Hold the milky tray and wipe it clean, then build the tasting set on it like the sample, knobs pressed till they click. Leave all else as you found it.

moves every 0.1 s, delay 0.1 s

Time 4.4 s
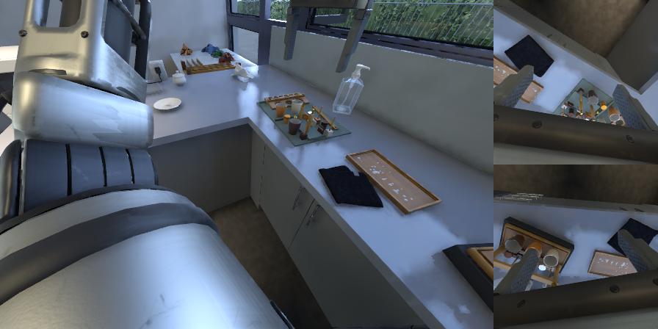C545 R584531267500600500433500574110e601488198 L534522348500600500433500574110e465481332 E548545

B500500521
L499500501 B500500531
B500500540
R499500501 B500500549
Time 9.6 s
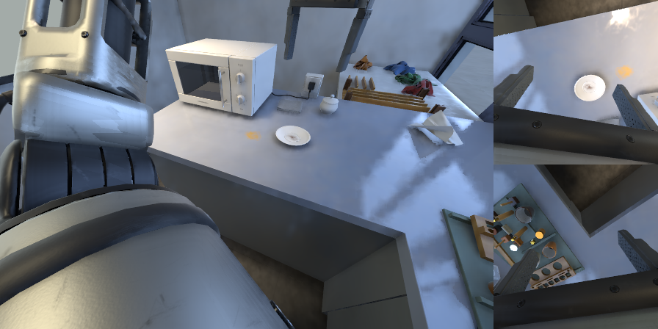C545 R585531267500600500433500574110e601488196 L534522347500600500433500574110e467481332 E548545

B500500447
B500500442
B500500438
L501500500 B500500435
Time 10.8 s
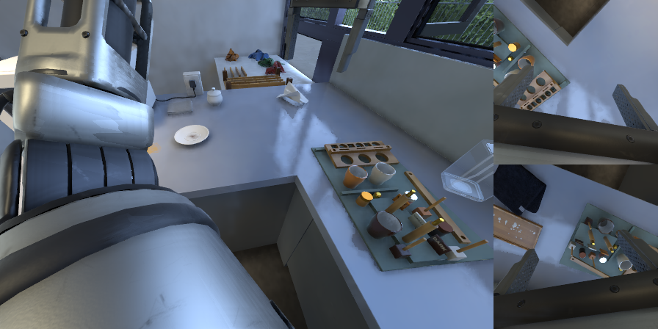C545 R585531267500600500433500574110e600488194 L534522348499600500433500574110e469481332 E548545

B500500416
B500500416
B500500416
B500500417
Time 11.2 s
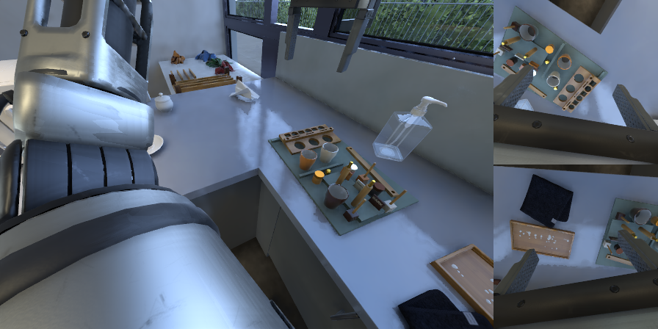C545 R585531267500600500433500574110e600488194 L534522348499600500433500574110e469481333 E548545

B500500418
B500500419
B500500421
B500500424
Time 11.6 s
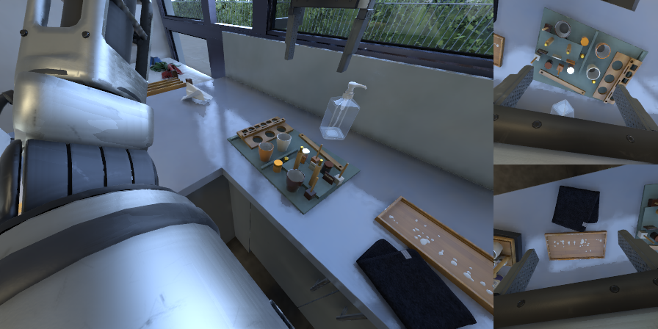C545 R585531267500600500433500574110e600488194 L534522348499600500433500574110e469481332 E548545

B500500427
B500500429
B500500432
B500500437
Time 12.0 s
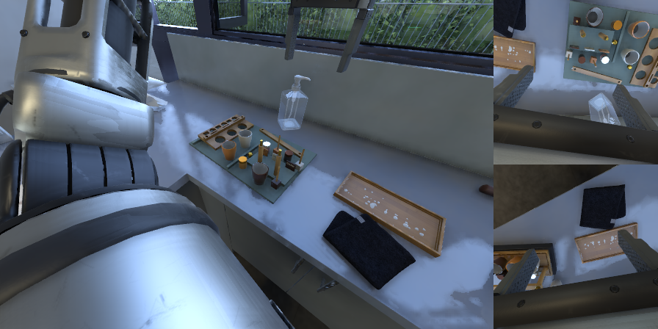C545 R585531267500600500433500574110e601488195 L534522348499600500433500574110e468481332 E548545

B500500441
B500500445
B500500449
L499500500 B500500454
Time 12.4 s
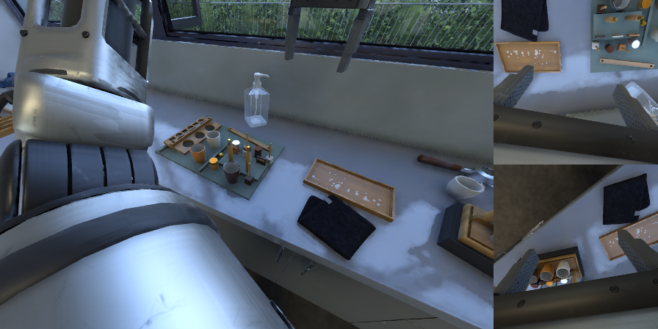C545 R584531267500600500433500574110e601488195 L534522348499600500433500574110e467481332 E548545

R499500501 B500500459
B500500465
B500500470
B500500476
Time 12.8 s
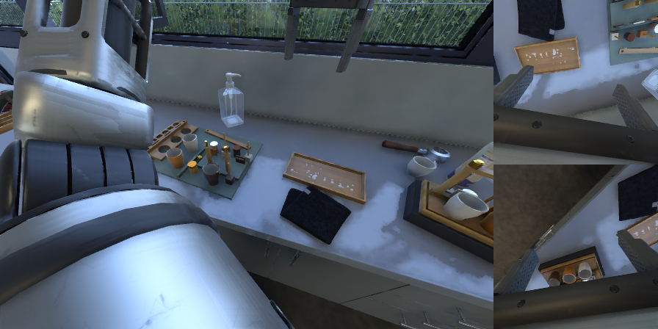C545 R584531267500600500433500574110e601488197 L534522347499600500433500574110e466482332 E548545

B500500482
B500500487
R500500501 L499500501 B500500493
hold
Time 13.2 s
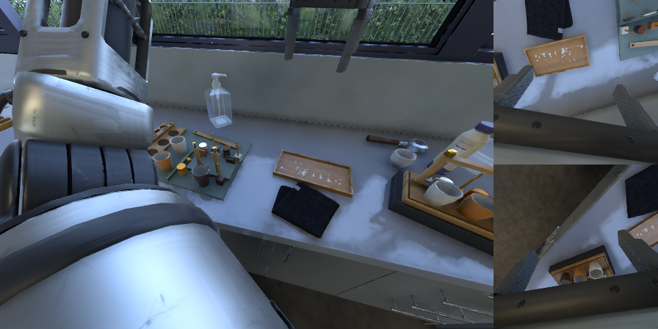C545 R584531267500600500433500574110e601488198 L534522348499600500433500574110e465482332 E548545

hold
hold
hold
R499507508503507501496 L502515491500497500495
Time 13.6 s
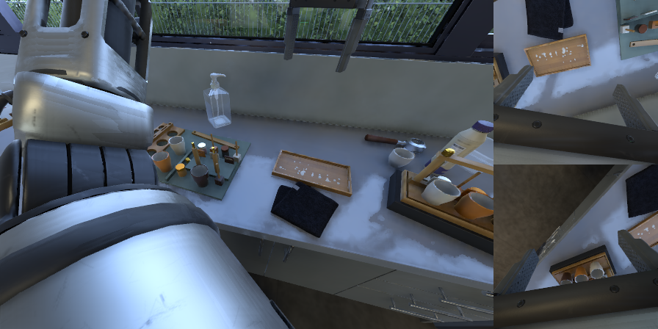C545 R584531267500600500433500574110e601488198 L534522348500600500433500574110e465482332 E548545

R498513516506514502491 L504530482500493500489
R498516519507517503500 L505540476500491500500
R498516519507517503496 L505544473500490500483e499512509
R498516519508516503500 L505546472500490500500e502513510
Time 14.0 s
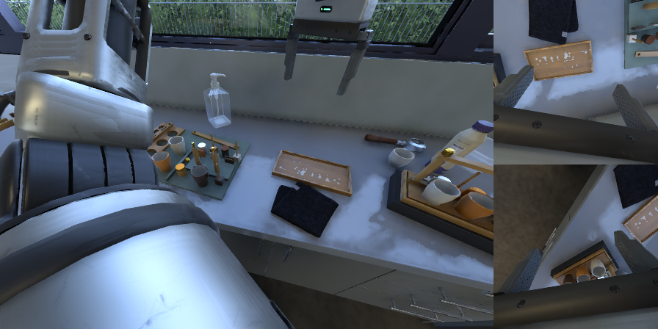C545 R584537274498600509449491586097e602490200 L535536339499600500425499566110e464485335 E548545

R498516519508516504496 L506546473499490499478e506516511
R499515518507516505500 L506546472499489499500e509514509
R498515519507516505496 L505546473500489500494e514509505
R498515519507516505500 L505547474500490500500e518506503
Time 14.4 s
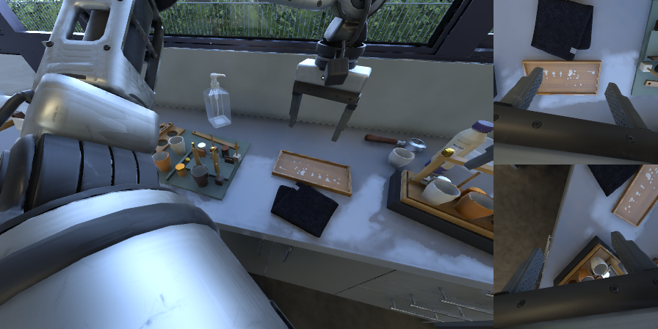C545 R583544282495598520473479594089e604492201 L538556327499600500415500553080e468490338 E548545

R498515518506516506495 L505548477499490499495e519512505
R498515519506516507500 L504547481499490499500e519517507
R498515519507516507496 L503545486500491500500e518523509
R498515518507515507500 L502536491500495500500e514521508
